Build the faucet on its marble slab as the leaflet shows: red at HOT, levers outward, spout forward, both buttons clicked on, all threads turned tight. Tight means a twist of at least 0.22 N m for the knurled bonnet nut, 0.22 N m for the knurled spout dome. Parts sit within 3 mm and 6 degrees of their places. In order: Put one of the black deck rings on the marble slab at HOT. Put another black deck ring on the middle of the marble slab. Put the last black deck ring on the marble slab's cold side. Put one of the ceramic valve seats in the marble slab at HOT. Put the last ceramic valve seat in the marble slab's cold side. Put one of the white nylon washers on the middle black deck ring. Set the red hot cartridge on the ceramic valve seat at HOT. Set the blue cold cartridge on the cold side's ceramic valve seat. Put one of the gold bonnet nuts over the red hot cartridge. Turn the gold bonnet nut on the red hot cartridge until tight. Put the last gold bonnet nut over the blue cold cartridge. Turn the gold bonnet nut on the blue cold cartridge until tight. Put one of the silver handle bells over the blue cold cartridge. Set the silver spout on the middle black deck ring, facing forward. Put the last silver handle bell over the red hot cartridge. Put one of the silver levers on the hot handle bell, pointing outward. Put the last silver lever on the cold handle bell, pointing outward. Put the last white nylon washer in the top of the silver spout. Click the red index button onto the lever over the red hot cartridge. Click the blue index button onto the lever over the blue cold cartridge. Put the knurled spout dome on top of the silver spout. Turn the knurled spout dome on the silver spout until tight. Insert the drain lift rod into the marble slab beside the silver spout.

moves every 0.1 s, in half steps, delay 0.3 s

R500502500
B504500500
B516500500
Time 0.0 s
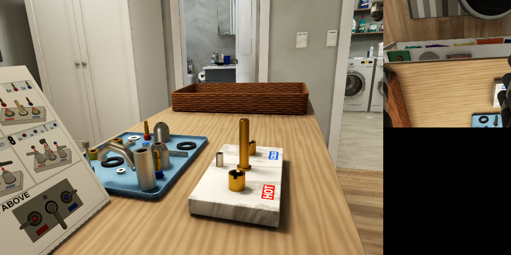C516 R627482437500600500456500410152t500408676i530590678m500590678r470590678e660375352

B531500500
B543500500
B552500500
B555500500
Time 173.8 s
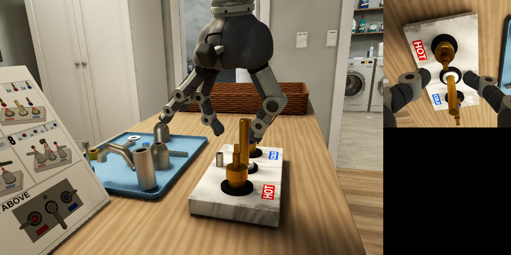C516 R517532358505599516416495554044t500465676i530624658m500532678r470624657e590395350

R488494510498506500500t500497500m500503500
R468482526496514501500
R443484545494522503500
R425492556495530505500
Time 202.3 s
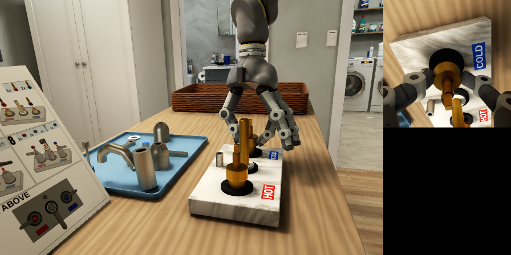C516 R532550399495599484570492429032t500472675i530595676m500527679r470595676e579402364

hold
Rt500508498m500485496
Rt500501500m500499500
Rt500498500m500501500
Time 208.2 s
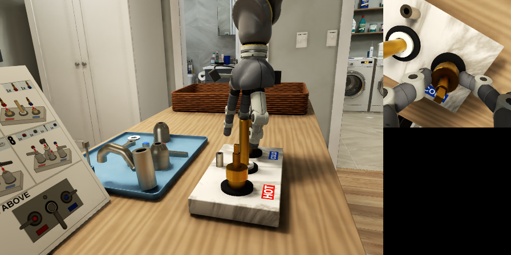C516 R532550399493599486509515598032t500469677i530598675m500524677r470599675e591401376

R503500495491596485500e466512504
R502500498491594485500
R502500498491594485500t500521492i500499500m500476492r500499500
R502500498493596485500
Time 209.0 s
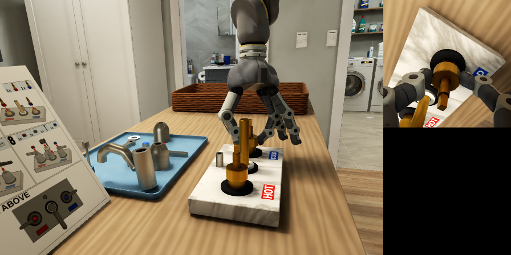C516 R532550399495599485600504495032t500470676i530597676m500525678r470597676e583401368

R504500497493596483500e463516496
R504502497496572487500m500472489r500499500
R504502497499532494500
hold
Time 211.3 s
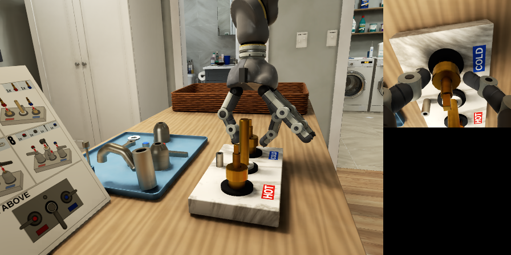C516 R532550399495599484594499465044t500465676i530624657m500533678r470625657e582401367

R502502500505406515500
R502502500505406515500
R500502500505406515500
R502500500505404517500
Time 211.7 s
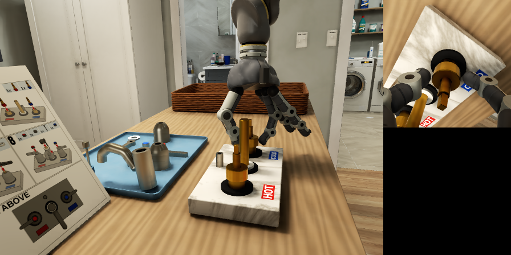C516 R532550399494599485595510530044t500465676i530624657m500533678r470624658e585401370

R502500500505404517500
R504500499505406515500
R502500498505406515500e501518542
R502500498505406515500
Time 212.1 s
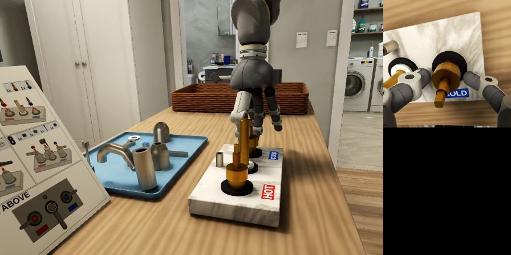C516 R532550399494599485547516587044t500465676i530624657m500533678r470624658e589401375

R502500500505406515500
R502502500505406517500
R502502500505406517500
R504500499505406515500
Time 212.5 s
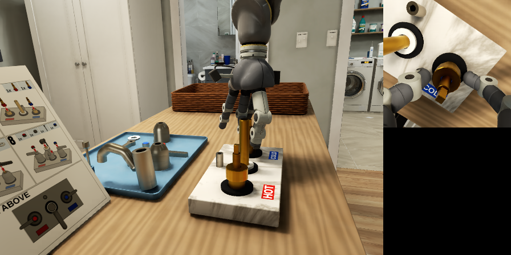C516 R532550399494598484465513593044t500465676i530624657m500533678r470624658e594402381

R502500498505406515500
R502500498505406515500e505528550
R502500498505412515500
R504500499504446510500
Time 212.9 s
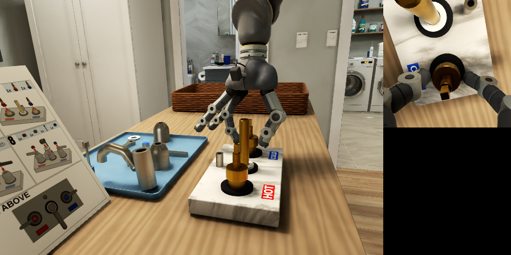C516 R532550399493598483410502544044t500465676i530624657m500533678r470624658e598404387

hold
hold
hold
Rt500504500m500496500
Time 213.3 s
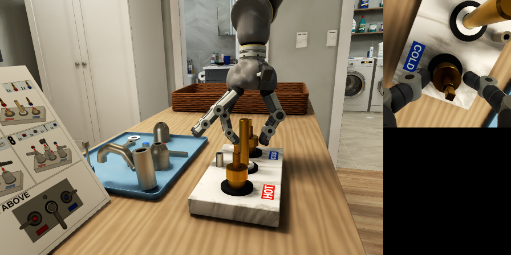C516 R532550399494598483401493493044t500465676i530624657m500533678r470624658e602406391

Rt500505500m500495500
Rt500505500m500495500
Rt500505500m500495500
Rt500501500m500495500
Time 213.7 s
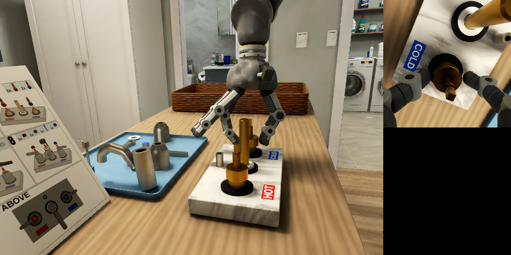C516 R532550399494598483400493494043t500466676i530624657m500532678r470624658e601406391

Rt500507498i500498502m500490497r500499501
Rt500514495i500493506m500479492r500496504
Rt500521492i500493506m500470487r500492507
R502500500500506500500t500520493i500492506m500471488r500491507
R502500500497542494500t500520493i500492506m500470488r500492506
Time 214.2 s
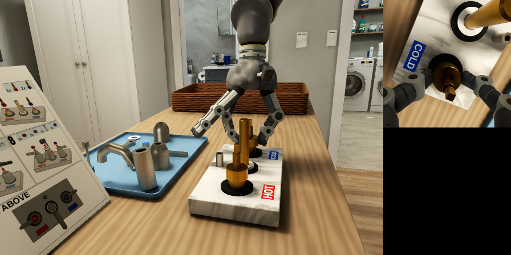C516 R532550399494598483400493494033t500470676i530622659m500526678r470623659e601406391

R502500500496580487500i500492506r500492506
R502498500495594485500i500492505r500492505
R504498499493598485500i500492505m500471489r500493505
R504498499493600485500i500492505m500472489
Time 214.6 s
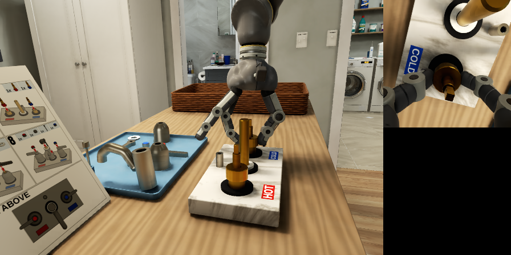C516 R532550399494598483402497517031t500471675i530613666m500526677r470613666e600405390

R504500499493598483500t500522492i500492505r500496502
R504500497493598481500i500493504m500473490r500501499e463508496
R504498497493598483500t500522492i500496502r500501499
R506500497491598483500m500474491r500498501
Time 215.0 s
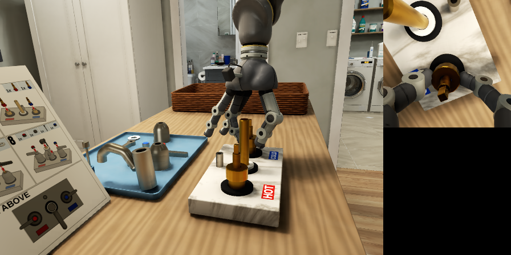C516 R532550399492598484441508581031t500470676i530604672m500524676r470607671e596403383

R504500497491598483500
R504500497491598483500i500498500r500496502
R504500497491598483500
R504500497491598483500i500497501r500497501
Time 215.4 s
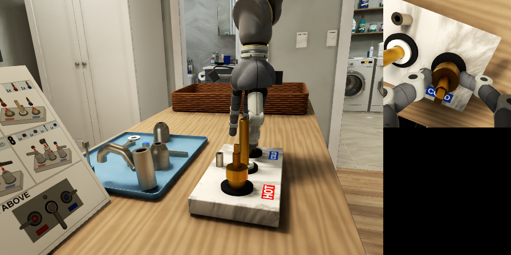C516 R532550399493599485516516597032t500469676i530599675m500524676r470605672e592402377

R504502497491598485500r500497501
R502502498493598485500r500496502
R502500498493598485500r500495502e465514500
R502500498493598485500
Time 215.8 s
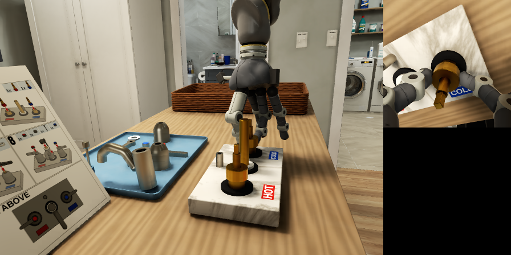C516 R532550399495599485581513557032t500470676i530596676m500524676r470600674e587401372

R504502497493598485500
R504502497495598485500
R504502497495592485500
R504502499496556490500m500471489
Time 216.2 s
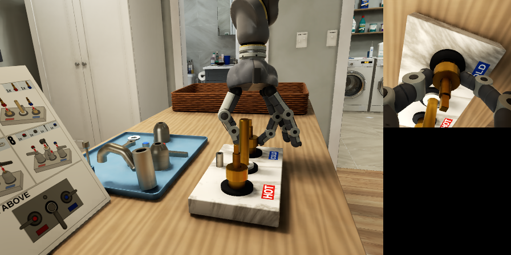C516 R532550399495599484599502484031t500471676i530595676m500526677r470595676e583401368

R504502499497520496500
hold
R506502497500502500500
hold
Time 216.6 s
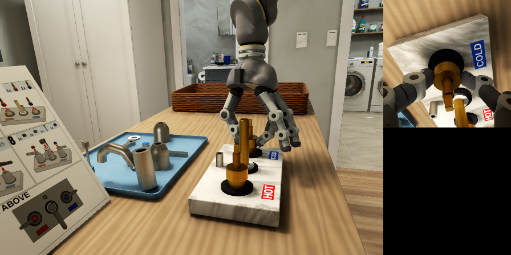C516 R532550399495599484577494437031t500471675i530595676m500526678r470595676e580402365

hold
Rt500515495m500478492
Rt500505499m500492498
Rt500499500m500501500
Rt500498500m500502500
R504502499t500498500m500503500
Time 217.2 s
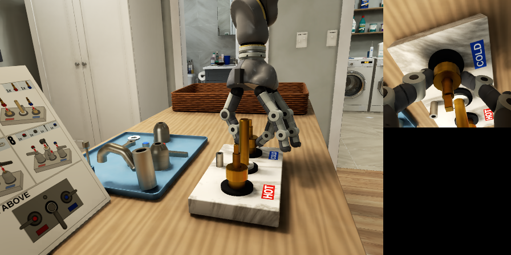C516 R532550399495599484577494437032t500471675i530595676m500526678r470595676e580402364

Rt500498500m500503500
hold
Rt500499500
R502498500
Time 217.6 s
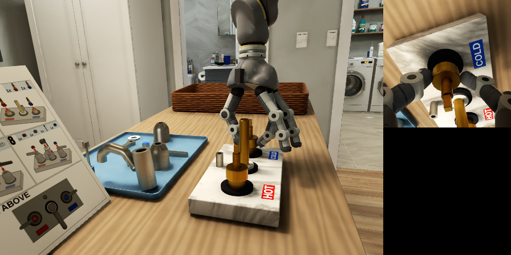C516 R532550398495599484576493436037t500468676i530595676m500528678r470595676e580402364

R502488500
R502474500
R502456498i500508496m500501500r500509496
R502444498i500519490r500517491
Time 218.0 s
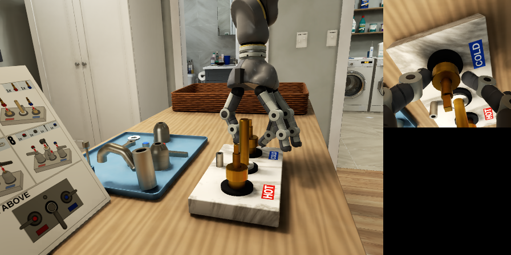C516 R532549399495599484576493436041t500467676i530595676m500531678r470595676e581401364

R504436499i500520488m500501500r500517490
R504438499t500499500i500516489m500501500r500516489
R502462500i500511491r500514489
Ri500509493r500511492
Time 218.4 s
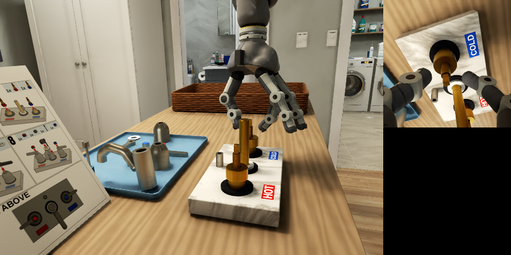C516 R532539398495599484576494436041t500467676i530608670m500531678r470606671e586398360

R500502500i500506495
Rr500503498
R500500498500498500500t500496500m500504500r500501499
R478492500502488500500t500491500i500503497m500510500
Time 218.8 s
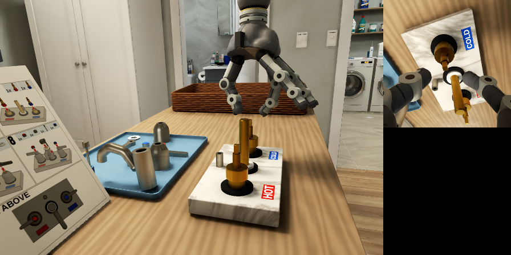C516 R532532399495599484576493436043t500466676i530623658m500532678r470623658e592396357

R450486503504476499500t500491500m500509500
R424492505508464499500r500503498
R407502504510456498500
R392510507510448500500r500502498e402550532
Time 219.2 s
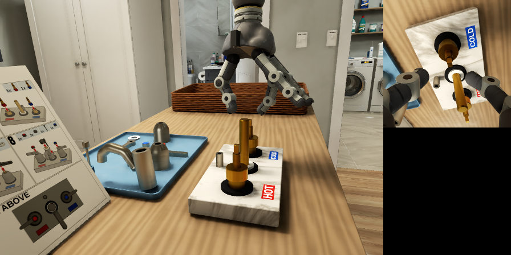C516 R526530399497599485582494443057t500460676i530622660m500539678r470622659e589397357

R385518506511444502500e398558534
R386528508511446502500e398566530
R392536507511448504500e401570528
R407540504509456506500e413568525
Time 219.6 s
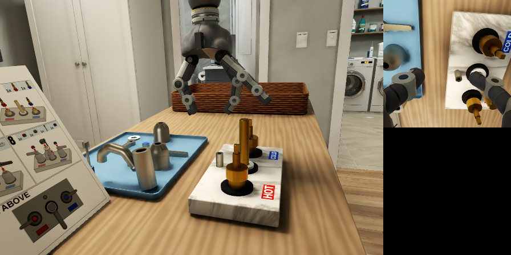C516 R506531401502600491596496473061t500457676i530622659m500541678r470625656e578402360

R425540503507464507500e427564523
R452540502505476505500
R474538501503486506500
R492524501503494504500
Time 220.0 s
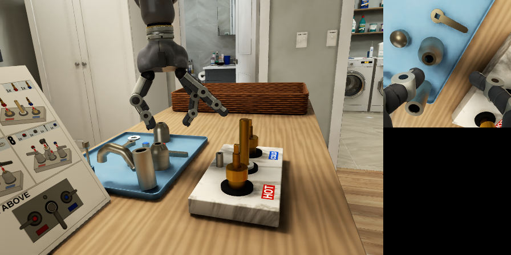C516 R481540403502600499599498514062t500457676i530622659m500541678r470625657e558415365

hold
R504500499
hold
R504502499
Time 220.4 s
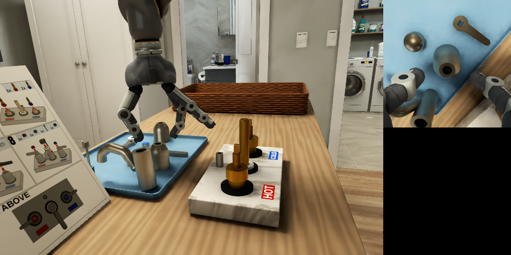C516 R477546403501600501598499520062t500456676i530622659m500541678r470625657e554419366

R504512499
R504526499
R502534500
R502536500
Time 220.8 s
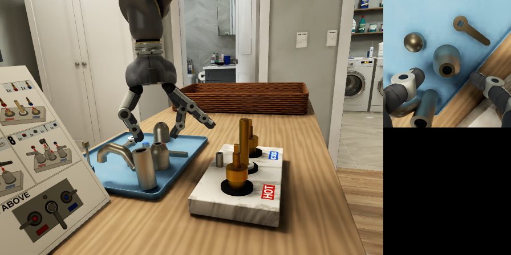C516 R477546403501600501598499520062t500456676i530622659m500541678r470625657e554419366

R504534499
R504530497
R502522498
R502518500
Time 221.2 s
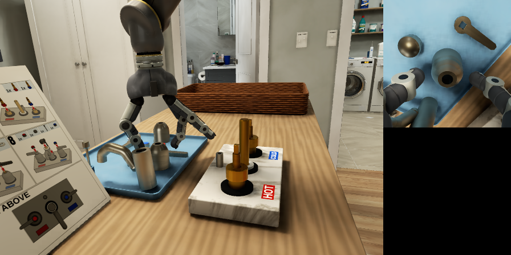C516 R477553403501600501598499520062t500456676i530622659m500541678r470625657e552421367

R504510499
hold
hold
hold
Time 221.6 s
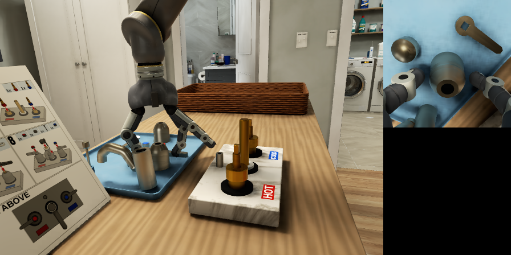C516 R477558403501600501598499520062t500456676i530622659m500541678r470625657e549424367

Rt500504500i500502498m500496500
Rt500505500m500495500
Rm500495500
Rt500505500i500503497m500495500
Rt500505500m500495500
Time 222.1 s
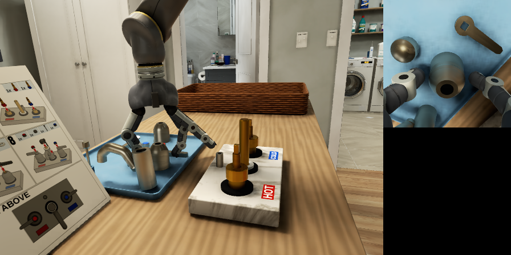C516 R477558403501600501598499520059t500458676i530622660m500540678r470625657e550424367

Rt500505500m500495500
Rt500505500m500495500
Rt500503499i500503497m500494498r500498502
Rt500507498i500499500m500487496r500493506
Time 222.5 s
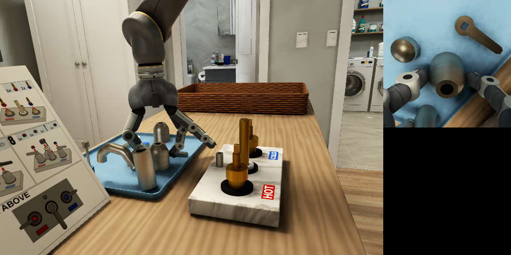C516 R477558403501600501598499520047t500463676i530621661m500534678r470625657e550424367

Rt500511497i500496504m500481494r500493506
Ri500494505m500483495r500492506
Rt500512497i500494504m500482495r500492506
R502496500i500494504r500492506
R502492500i500495504r500492505
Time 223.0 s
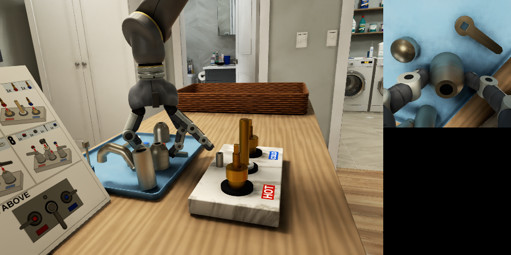C516 R477558403501600501598499520044t500464676i530616664m500532678r470619662e550424367

R502486500i500493504r500492505
R504482497r500492505
R504476497r500492505
R504470497i500495503r500493504
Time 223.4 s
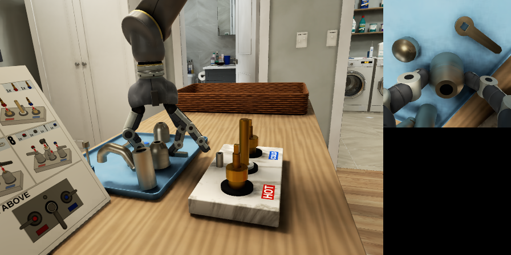C516 R477556403500600501598499520044t500464676i530608670m500532678r470608670e550423367

R502468500
R502480500
Rr500498501
hold
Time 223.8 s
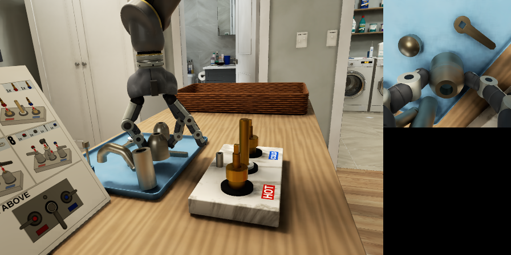C516 R477551403500600501598500520044t500464676i530602673m500532678r470600674e552421366

R504500497
R506496497
R508476499
R514452500
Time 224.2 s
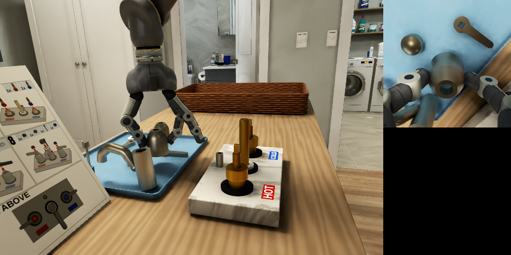C516 R477549403501600501598499520044t500464676i530600675m500532678r470598675e553420366

R532438496
R554434495e535472502
R580440492
R602452492500500500500
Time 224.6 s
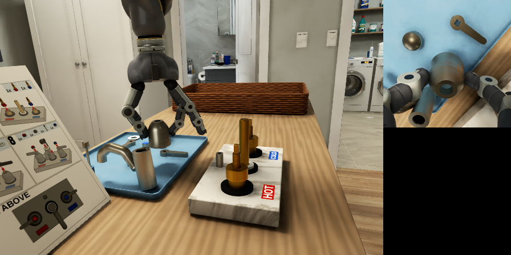C516 R481540403500600501598500520044t500464676i530600675m500532678r470598675e558414364

R614462490
R618468489500500500500
R612478490
R604486492
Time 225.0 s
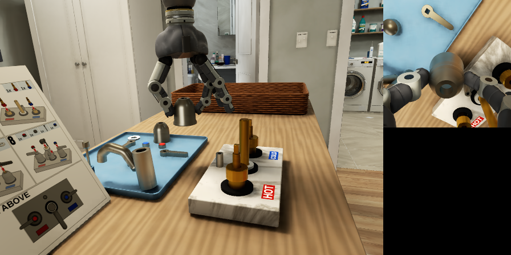C516 R498530401499600501598500520044t500464676i530600675m500532678r470598675e572405361

R590494492
R574500493
R556508494
R536514498
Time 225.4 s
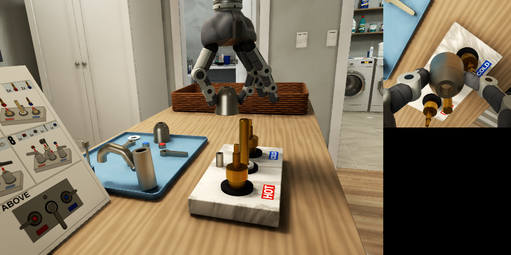C516 R522525399498600502598501520044t500464676i530600675m500532678r470598675e591395355

R520510498
hold
hold
hold
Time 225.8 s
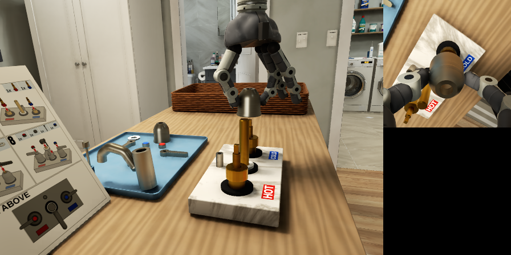C516 R532527398499600501598501520044t500464676i530600675m500532678r470598675e599393352

R502510498
R502518498
R502524500
R502530500
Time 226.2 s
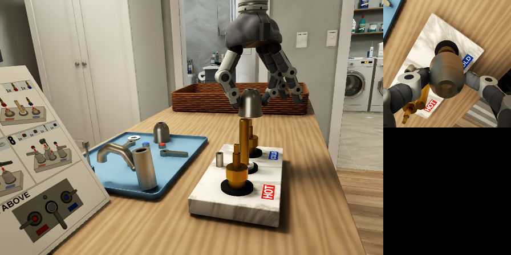C516 R532527398499600501598500520044t500464676i530600675m500532678r470598675e599393352

R502536498
R504538497
R504538499
R504534499
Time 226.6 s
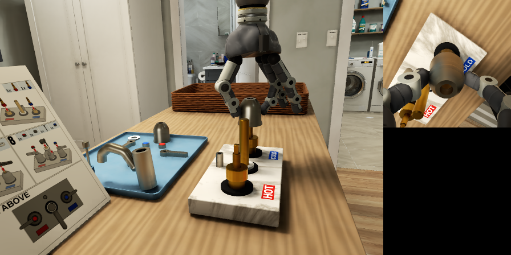C516 R532533398500600501598500520044t500464676i530600675m500532678r470598675e595394354

R502528500
R502522498
R502516498
R504512499
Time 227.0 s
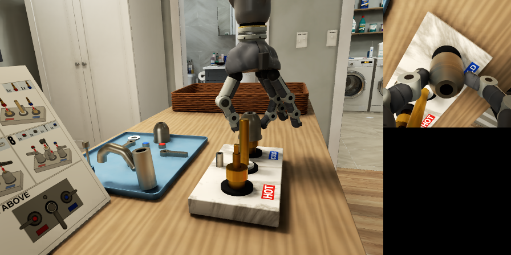C516 R532541398500600501598500520044t500464676i530600675m500532678r470598675e589396357

R504508499
R502504500
R502502500
R502502500
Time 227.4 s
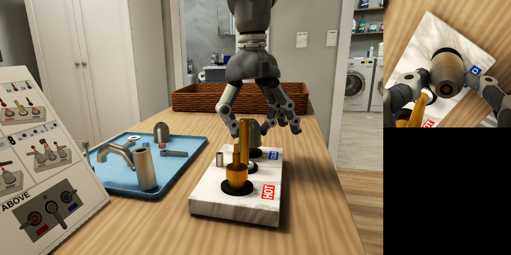C516 R532545398500600501598500520044t500464676i530600675m500532678r470598675e587398359

R504504499
hold
R502502498
R502504498
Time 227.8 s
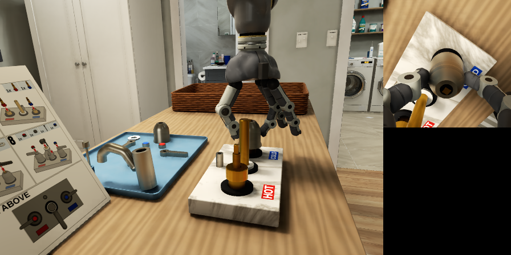C516 R532545398500600501598500520044t500464676i530600675m500532678r470598675e586398359

hold
R504504499
R504508499
R502510500
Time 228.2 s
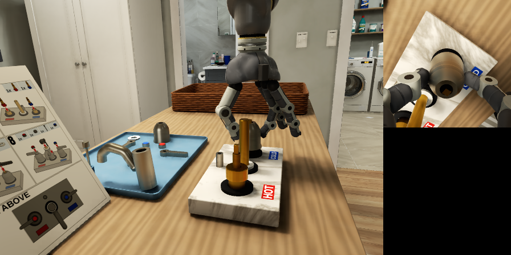C516 R532546398500600501598500520044t500464676i530600675m500532678r470598675e585398359

R502512500
R502510500
R504506497t500512497m500483496r500499500
hold
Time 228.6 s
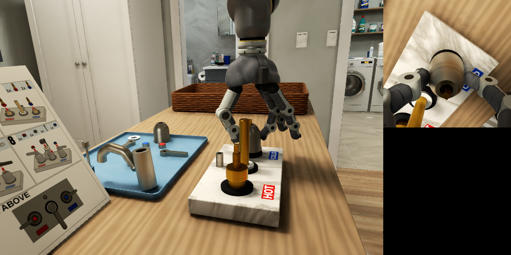C516 R532548398500600501598500520044t500464676i530600675m500532678r470598675e584399360

hold
R502500500r500498501
Rt500509498m500487497
Rt500503499m500496499r500499500
